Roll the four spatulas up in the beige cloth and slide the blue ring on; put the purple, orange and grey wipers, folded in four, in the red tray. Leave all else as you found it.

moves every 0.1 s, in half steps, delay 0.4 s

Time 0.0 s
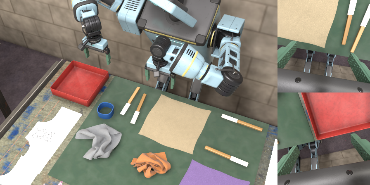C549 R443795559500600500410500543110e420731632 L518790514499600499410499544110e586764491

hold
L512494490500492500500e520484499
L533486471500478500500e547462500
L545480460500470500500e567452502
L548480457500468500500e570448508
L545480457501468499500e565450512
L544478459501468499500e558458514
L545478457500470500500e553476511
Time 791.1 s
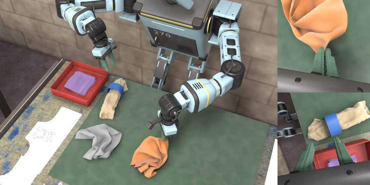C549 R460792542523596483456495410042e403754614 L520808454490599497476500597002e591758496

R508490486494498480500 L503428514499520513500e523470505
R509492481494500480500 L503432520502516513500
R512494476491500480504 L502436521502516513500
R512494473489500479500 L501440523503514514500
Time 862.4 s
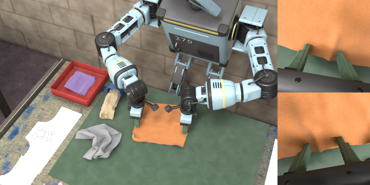C549 R493829490500600499481499402057e456770558 L545828480498600500519501598057e623761483

hold
R499504499501500499497 L501506501501500501497
R499504499501500499506 L501506501501500501497
R500504500500500500515
hold
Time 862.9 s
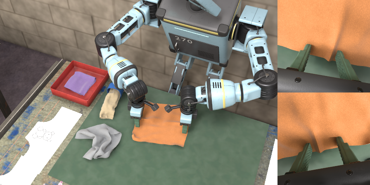C549 R493829490500600499481499402054e456770558 L545828480499600499519501598053e623761483

R500504500500500500494 L501506501501500499496
hold
hold
hold
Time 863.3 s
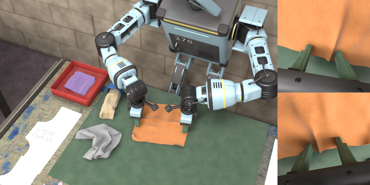C549 R493829490500600500481500402052e456770558 L545828480498600499519501598050e623761483

R500504500501500501497 L500506500501500499496
hold
hold
hold
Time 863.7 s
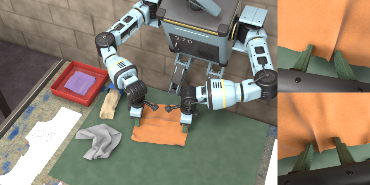C549 R493829490500600499481499402046e456770558 L545828480498600500519501598046e623761483

R500504500500500500496 L501506501501500501497
hold
hold
hold
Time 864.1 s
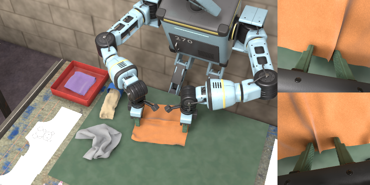C549 R493829490499600500481500402043e457770558 L545828480499600500519501598042e623761483

hold
hold
R500504500501500499495 L501506501501500499494
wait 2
R500504500500500500500
R500504500500500500496 L500506500501500499496
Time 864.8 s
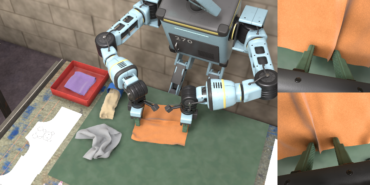C549 R493829490500600500481500402039e456770558 L545828480498600500519501598039e623761483

hold
hold
hold
R499504501500500500495 L501506501501502501495
hold
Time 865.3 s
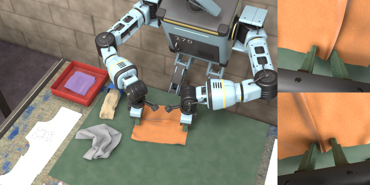C549 R493829490500600500481500402031e456770558 L545828480498600500518501598030e623761483

hold
R500504500
R500504500500500500496 L501506501501500499496
hold
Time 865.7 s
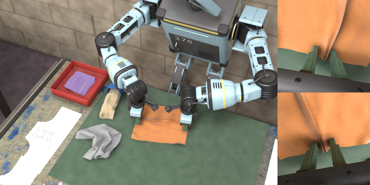C549 R493829490500600499481499402026e456770558 L545828480498600500519501598025e623761483

hold
hold
R500504500501500499495 L501506501500500500495
Re500496500
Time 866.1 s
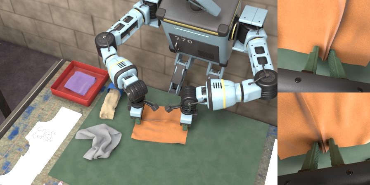C549 R493829490500600499481499402022e456770558 L545828480498600500519500598022e623761483

hold
hold
hold
R500504500501500501495 L500506500501500499495
hold
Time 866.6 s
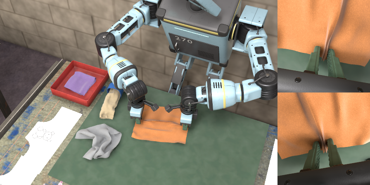C549 R493829490500600500481500402017e456770558 L545828480498600499519501598017e623761483

R500504500500500500500
hold
R500504500500500500497 L501506501500500500497
L501506501500500500505
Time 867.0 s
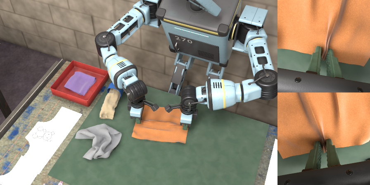C549 R493829490500600500481500402013e456769558 L545828480498600500519501598012e623761483

L500506500503500500490
hold
L501506499500500500506
hold
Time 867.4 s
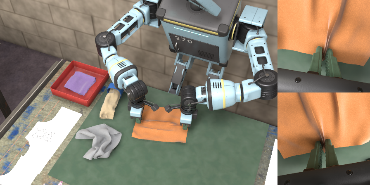C549 R493829490500600500481500402009e456769558 L545828480498600500519501598009e623761483

R500504500500500500497 L501506499500500500497
hold
R500504500501500499503 L500506500500500500504
hold
